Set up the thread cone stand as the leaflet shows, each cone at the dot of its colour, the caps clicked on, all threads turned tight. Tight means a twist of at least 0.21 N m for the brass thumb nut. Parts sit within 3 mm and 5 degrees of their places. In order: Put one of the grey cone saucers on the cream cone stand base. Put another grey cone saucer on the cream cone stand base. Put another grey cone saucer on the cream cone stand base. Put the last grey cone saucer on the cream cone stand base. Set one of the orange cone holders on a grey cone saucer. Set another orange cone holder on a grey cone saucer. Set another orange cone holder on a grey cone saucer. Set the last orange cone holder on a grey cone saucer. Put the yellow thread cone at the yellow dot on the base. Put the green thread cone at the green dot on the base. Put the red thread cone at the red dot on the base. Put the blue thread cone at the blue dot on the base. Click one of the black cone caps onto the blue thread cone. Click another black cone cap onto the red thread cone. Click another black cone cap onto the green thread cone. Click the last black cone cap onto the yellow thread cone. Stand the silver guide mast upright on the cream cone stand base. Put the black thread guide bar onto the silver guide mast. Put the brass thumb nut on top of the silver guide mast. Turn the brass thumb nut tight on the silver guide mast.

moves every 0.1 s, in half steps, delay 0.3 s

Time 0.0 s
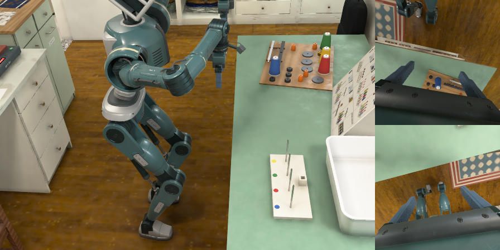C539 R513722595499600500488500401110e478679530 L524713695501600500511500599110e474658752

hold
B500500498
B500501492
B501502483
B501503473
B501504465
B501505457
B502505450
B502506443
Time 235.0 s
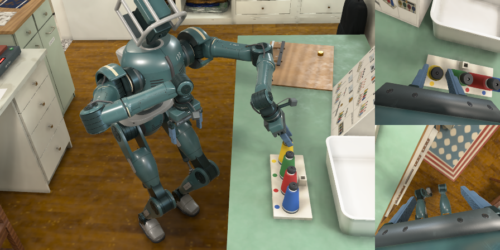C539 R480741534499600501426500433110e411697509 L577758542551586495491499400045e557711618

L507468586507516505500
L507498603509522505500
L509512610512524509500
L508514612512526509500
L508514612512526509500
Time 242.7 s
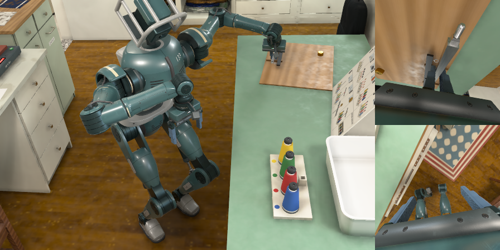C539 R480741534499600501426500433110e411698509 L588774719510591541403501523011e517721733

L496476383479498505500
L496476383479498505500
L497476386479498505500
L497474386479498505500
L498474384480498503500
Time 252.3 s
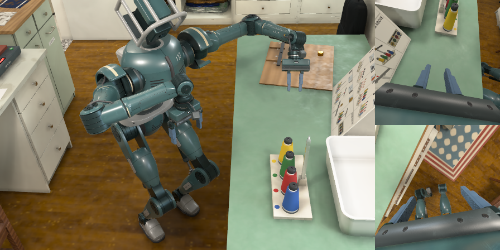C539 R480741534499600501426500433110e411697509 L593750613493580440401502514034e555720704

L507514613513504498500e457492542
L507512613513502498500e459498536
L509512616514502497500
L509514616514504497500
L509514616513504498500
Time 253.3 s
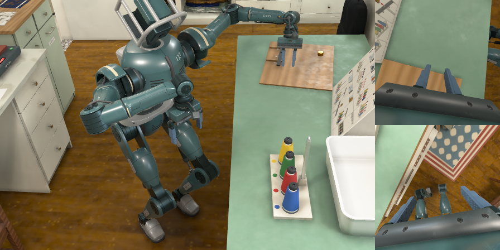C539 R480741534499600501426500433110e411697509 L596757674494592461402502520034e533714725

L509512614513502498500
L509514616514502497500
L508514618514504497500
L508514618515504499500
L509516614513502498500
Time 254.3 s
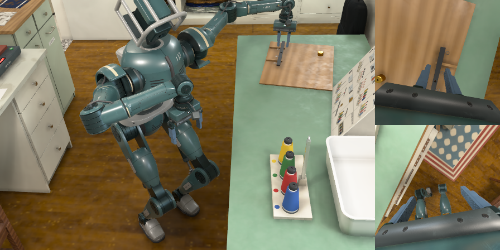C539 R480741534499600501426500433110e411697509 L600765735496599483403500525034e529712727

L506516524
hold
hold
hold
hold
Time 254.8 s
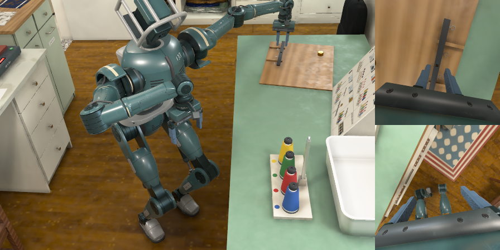C539 R480741534499600501426500433110e410697509 L602772750496599485403500525034e538716722

L500516500505500498506
L500532500511500498500
L500542500514500497500
L500544500515500495500
L500540500512500496500
L499532502510500497500
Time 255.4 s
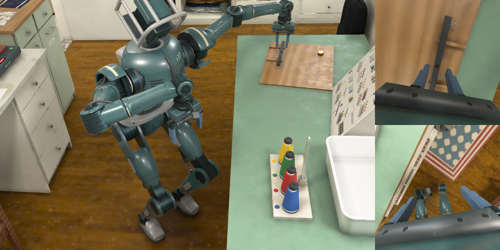C539 R480741534499600501426500433110e411697509 L602776750497599490403500526040e536716724

L502518501
hold
hold
L500500500
L500500500500500500460
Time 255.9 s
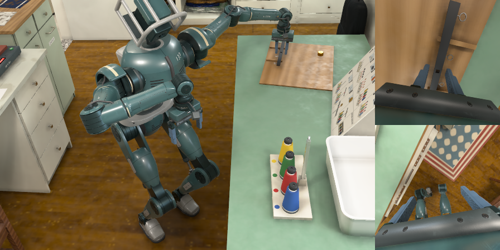C539 R480741534499600501426500433110e411697509 L602785750500600499403500526040e533716726

hold
hold
hold
hold
hold
L499498497
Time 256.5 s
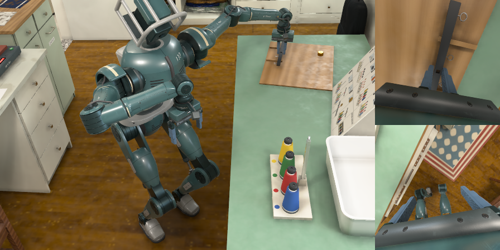C539 R480741534499600501426500433110e411697509 L602785750500600499403500526018e533716726

L500484487500498500500
L502466471502496501500
L505456440502492501500
L506454413500488500500e486486508
L506454398498488499500e492488505
L507456398498488499500e500492500
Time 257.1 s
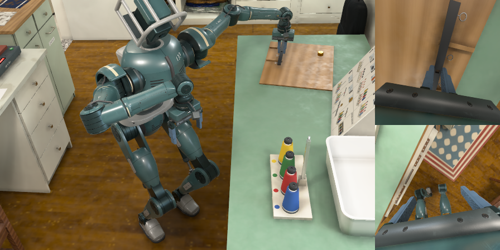C539 R480741534499600501426500433110e411697509 L602781747500600500403500524017e531715726

L508456396500486500500e508494495
L509454395500486500500e516498491
L506454398500486500500
L507456398500488500500
L507456398499488502500
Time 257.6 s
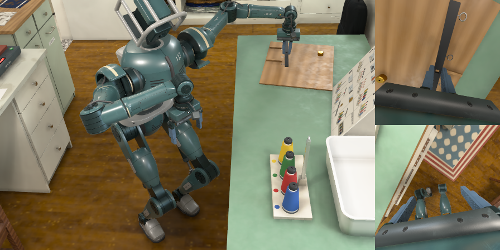C539 R480741534499600501426500433110e411697509 L604769722500600500401500513017e530711727

L508456396499486502500
L508454396500486500500
L509454399500488500500
L508454396500488500500
L507456398500486500500
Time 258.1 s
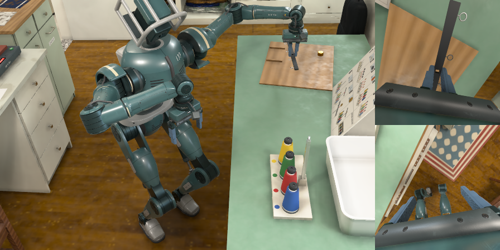C539 R480741534499600501426500433110e411697509 L606757694500600500400500501017e538712722

L508454396501486498500
L509456401500488500500
Re500502500 L507466424500492500500e539500446
L504476448500494500500e519482465
L504478459499494497500e513478475
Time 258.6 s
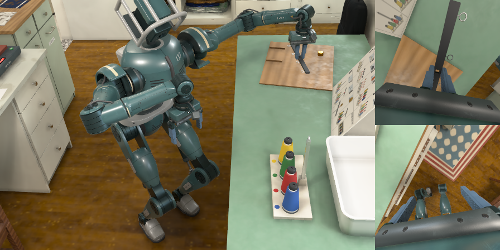C539 R480741534499600501426500433110e411697509 L608745667500600500401500489017e552718708

L504480459499494497500e514482473
L504484461500494500500e512482473
L505472440500492500500e521472454
L506460415500490500500e527464433
L507454398501488498500e528456419
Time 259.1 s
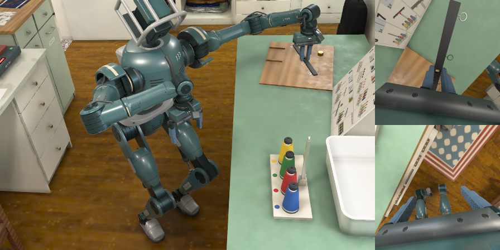C539 R480741534499600501426500433110e411697509 L610739652500600500402500482017e559715698

L507454398501488498500e521454414
L507454398499488497500e517454408
L507456400498488499500e510456403
L505464417500488500500e504462414
L505476440500492500500e497466439
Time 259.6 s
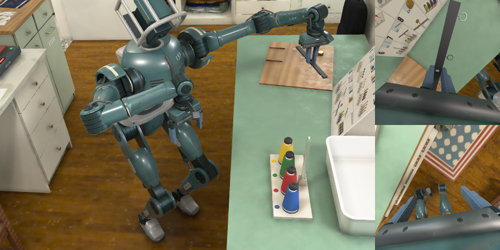C539 R480741534499600501426500433110e411698509 L611729631500600500404500473017e565706680

L503488467e495478468
L502496488498498499500
hold
hold
hold
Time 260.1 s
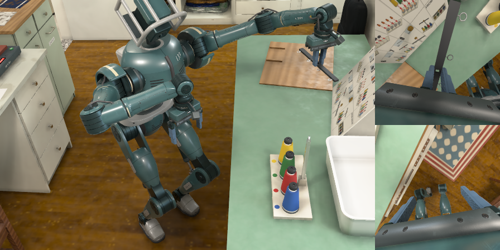C539 R480741534499600501426500433110e411698509 L613721612500600500406500466017e566696661

B502498494
B507495481
B513490464
B518486449
B522482438
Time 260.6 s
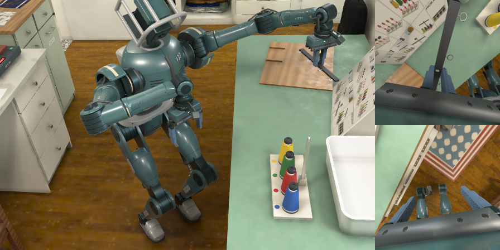C539 R479741534499600500425500434110e410698509 L613721611500600499406500465017e566696661

B525480432
B526479428
B525480429
B523481434
B520483443
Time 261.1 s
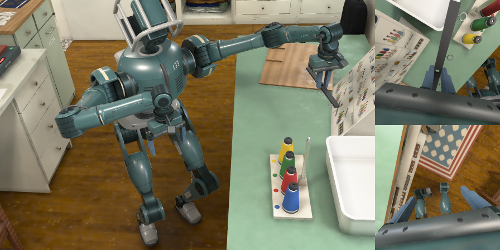C539 R461741516499600501414500449110e388698504 L606721567500600500401499484017e569696624

B516487455
B510492470
B504497486
hold
hold
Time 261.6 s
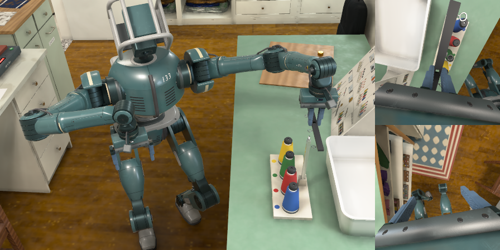C539 R434741499500600501405500469110e361698504 L587721516500600500400500506017e565696581

hold
hold
hold
hold
hold
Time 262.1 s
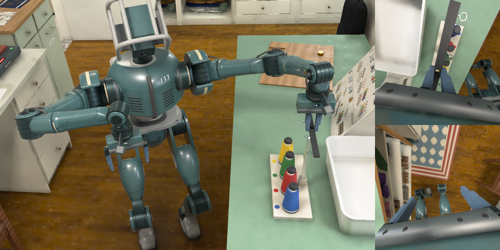C539 R432741499500600501404500471110e358698505 L585721512500600500400500508017e564696577

L500504500
L497508501499500497500
L497512503
L497512503499500497500e505500515
L497512501498500499500e505500517
L497510501498500499500e504498512
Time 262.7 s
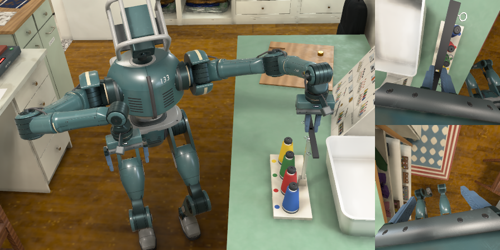C539 R432741499500600501404500471110e358698505 L585722512501600499400501508017e564697578

L497512501499500497500
L499512502499500497500
L499512502
L500510500498500499500
L498510499
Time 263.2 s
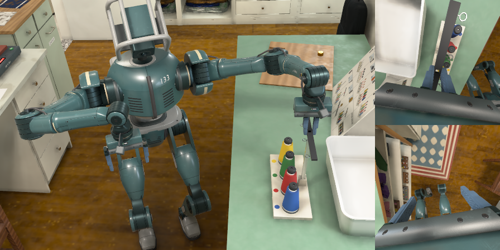C539 R432741499500600501404500471110e358698505 L584725512503600498400503508017e566697581

L498512499
L500512500
L500512500
L500512500
L500512500
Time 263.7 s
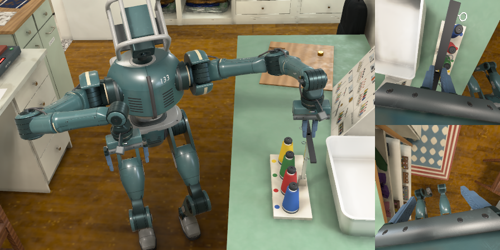C539 R432741499500600501404500471110e358698505 L584728512503600497400503508017e567699583

L500510500
L500500500
hold
hold
hold
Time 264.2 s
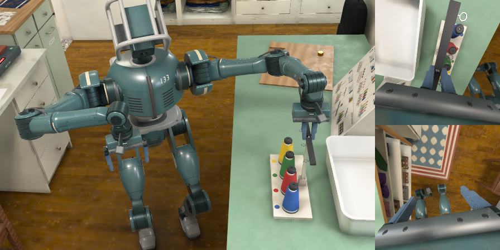C539 R431741499500600501404500471110e358698505 L584730513503600497400504508017e567700583

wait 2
L499494502
L499488502
L500484500
L500484500
L502484501
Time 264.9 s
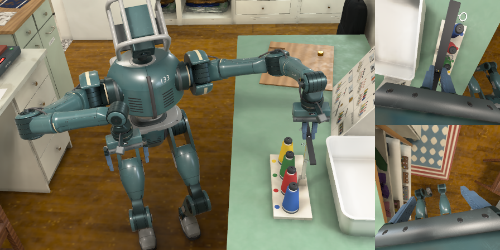C539 R432741499500600501404500471110e358698505 L584730513503600497400503508017e567700583

L502486501
L500492500
hold
hold
hold
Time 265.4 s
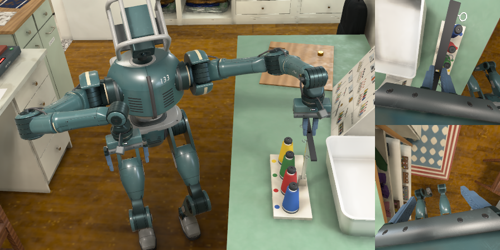C539 R432741499500600501404500471110e358698505 L584726513503600497400503508017e566698582

L501502498501500498500
L501504496503500497500
L501506496
L501508498
L501512498
L500512500
L500512500
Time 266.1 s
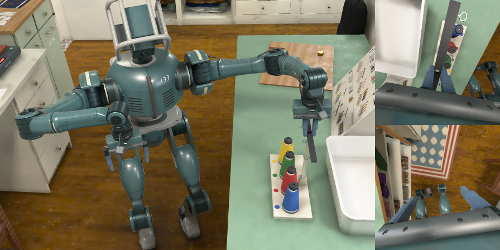C539 R432741499500600501404500471110e358698505 L584727512504600499400505508017e566698581

L500512500
L500512500
L500512500
L500512500
L500512500
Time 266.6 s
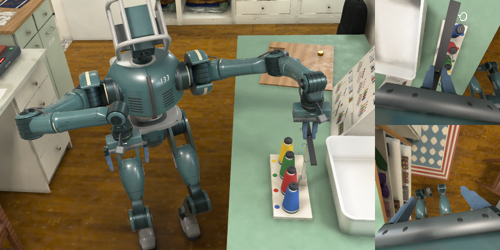C539 R432741499500600501404500471110e358698505 L584730512505600499400505508017e567699582

L500510500
L500500500
hold
hold
hold
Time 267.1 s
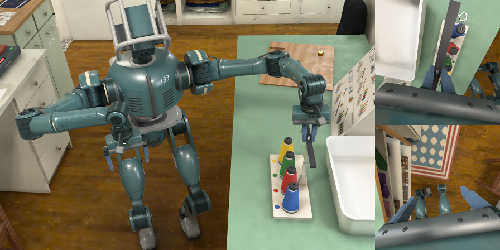C539 R431741499500600501404500471110e358698505 L584732512505600498400505508017e567700582

hold
hold
L500500500500500500529
hold
hold
hold
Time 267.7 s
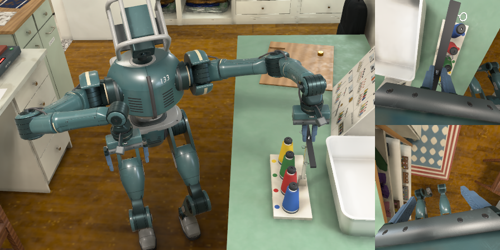C539 R432741499500600501404500471110e358698505 L584732512505600499400505508018e567700582

hold
hold
L500498500
L501480503
L501454503
L507426511
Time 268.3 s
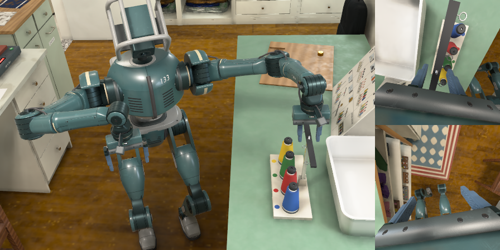C539 R432741499500600501404500471110e358698505 L584732512505600499400505508046e567700582

L513412524500502500500
L527436548500512500500e499472525
L542474571502524501500
L554514584503530503500
L554538584503532503500
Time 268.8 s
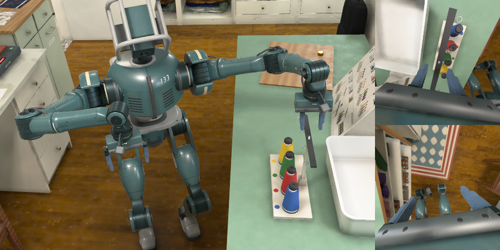C539 R432741499500600501404500471110e358698505 L586719515504600498400504509046e565695581

L553546583501534503500
L551546582501536503500
L552546585501536503500
L552546585502534501500
L549544586502534501500
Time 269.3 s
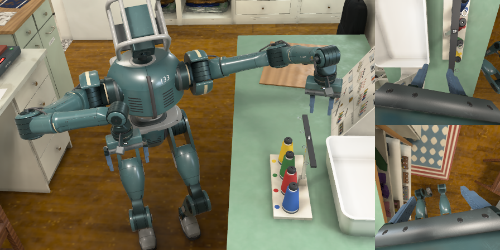C539 R432741499500600501404500471110e358698505 L598721535502600498406503534046e570700597

L547544586501534503500
L549546588501534503500
L549544588502534501500
L546544589502534501500
L544542589502532501500
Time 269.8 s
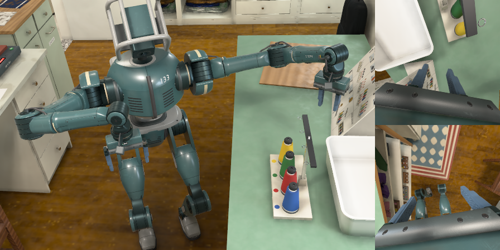C539 R432741499500600501404500471110e358698505 L611733558501600499422501562046e573710614

L544544589502532501500
L542542590500534500500
L539542591500534500500
L541542592501532498500e487528529
L541542592501532498500
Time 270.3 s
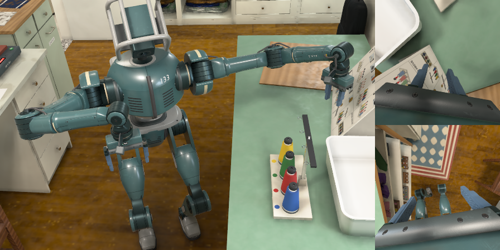C539 R432741499500600501404500471110e358698505 L623745581500600500443500582046e571718626

L541542592502534501500
L540542594502534501500
L538542588501532498500
L531534571501524498500
L522526551501518498500
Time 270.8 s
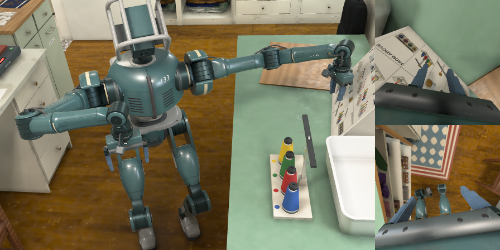C539 R432741499500600501404500471110e358698505 L634756606500600499470500595046e569724634

L512514526
L503504510502504501500
hold
L501500498
hold
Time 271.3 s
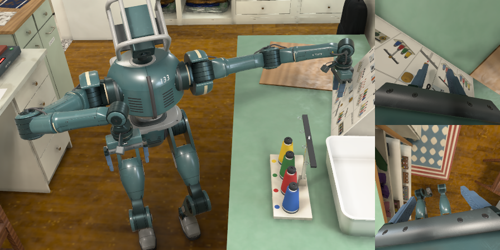C539 R432741499500600501404500471110e358698505 L641764622500600499489501599046e568724635

hold
B496501500
B490504500
B481508500
B473511500
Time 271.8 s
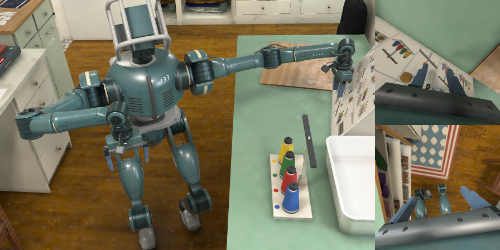C539 R432741499500600501404500471110e358698505 L641765622500600500490500599046e569724635

B465514500
B458517500
B452519500
B446522500
B442524499
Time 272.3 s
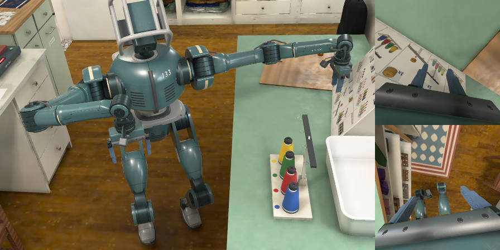C539 R433741510500600501404500471110e359698517 L642764634500600501490499599046e570724646

B438525499
B435526500
B433527500
B432527500
B433527500
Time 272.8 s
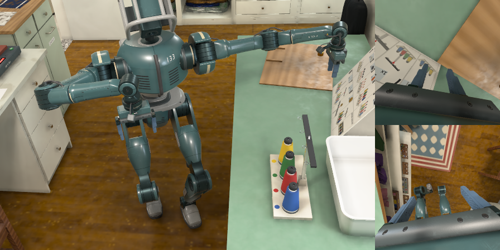C539 R435741541499600501404500472110e362698548 L645765664500600500490499599046e573724677

B435526500
B436526499
B440524499
B444523500
B450520500
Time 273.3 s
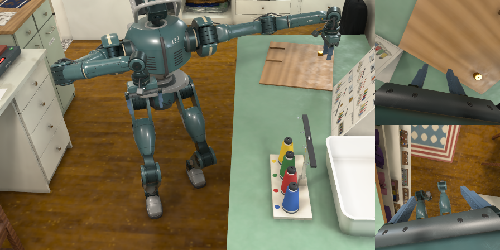C539 R439741579500600501404500472110e366698586 L648764702500600500490500599046e576724715

B456518500
B463515500
B469512500
B477509500
B485506500
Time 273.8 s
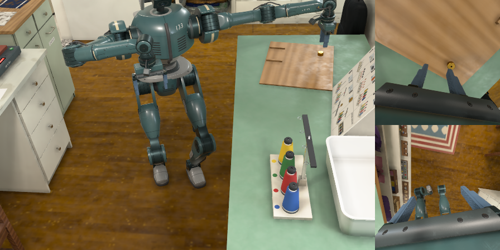C539 R442741610499600501404500472110e368698616 L651765733500600500490500600046e579724745

hold
hold
hold
hold
hold
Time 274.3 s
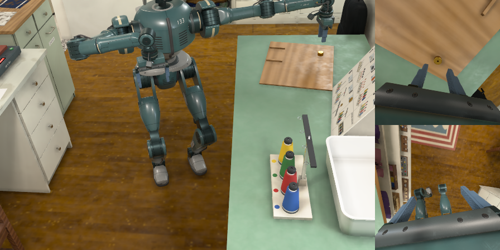C539 R443741621499600501404500472110e370698628 L652765744500600500490500600046e580724757

L501510503
L503522503
L506540507
L509550505
L507546505
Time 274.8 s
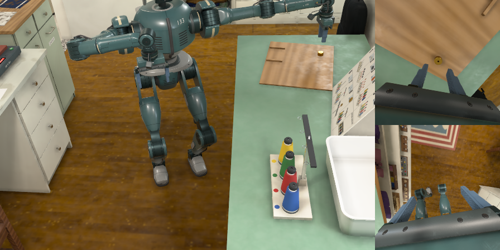C539 R443741621500600501404500472110e369698628 L652765744500600500490500600046e580724756

L503534503
L502530501498500499500
L500534500
L500538500
L499540502
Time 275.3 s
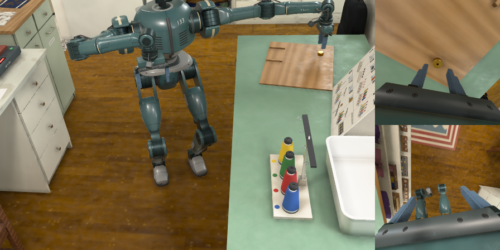C539 R443741621500600501404500472110e369698628 L654775745500600501490499600046e580725756

L500536500
L500530500e501510496
L501518498
L500506500
hold
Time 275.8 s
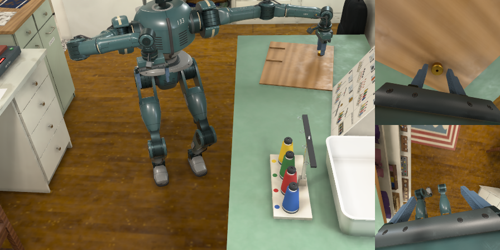C539 R443741621500600501404500472110e369698628 L654785745500600500490500599046e580725757

hold
L500500500500500500460
L500500500500500500460
L500500500500500500460
L500500500500500500464
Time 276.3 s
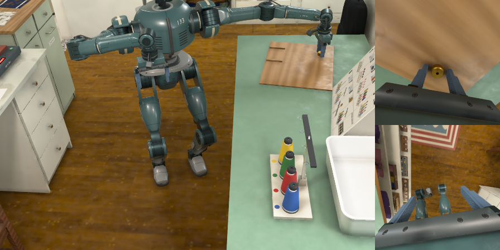C539 R443741621500600501404500472110e369698628 L654787745500600500490500600046e580727756

hold
hold
L499498497
L494482487500502500500
L486464474
L474452450500502500500
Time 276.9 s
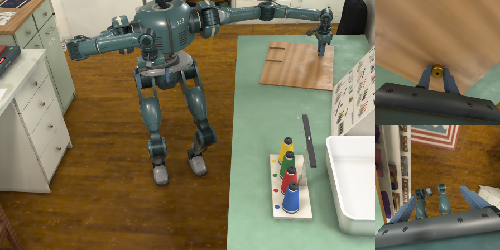C539 R443741621500600501404500472110e369698628 L654787745500600500490500600029e580727756

L462450429500504500500
L455446413
L452446410500504500500
L454446411499504502500
L455448413499504502500
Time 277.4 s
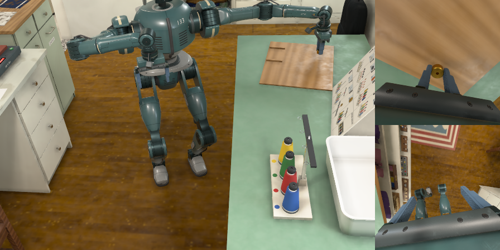C539 R443741621499600501404500472110e369698628 L649779735500600500492500600029e578727760

L454446411499504502500
L453448413500504500500
L454446411500504500500
L456446411500504500500
L455446413499504502500
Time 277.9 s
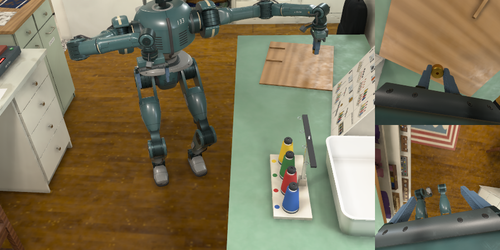C539 R443741621499600501404500472110e370698628 L637764712500600500495500600029e580725757

L455448413499504502500
L455448413500504500500
L455448413500504500500
L456446411500504500500e504456436
L456446411500504500500e501454434
